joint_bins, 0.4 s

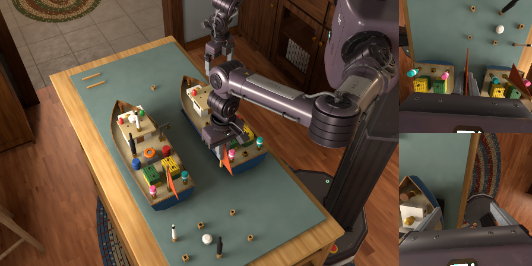R joints 108 29 -124 96 -63 13 13, 500 -148 134, 0 0 -100, -60 -80 0, 110. L joints 123 65 -126 109 -82 10 79, 436 347 207, -2 3 -100, 79 62 0, 7. Torso joints 823. Base. Camera 382 1089 1135, 11 -66 -75, -99 -15 -1

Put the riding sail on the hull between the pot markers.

128 128 128 127 128 128 127 255 144 108 123 176 136 139 188 0 128 128 128 128
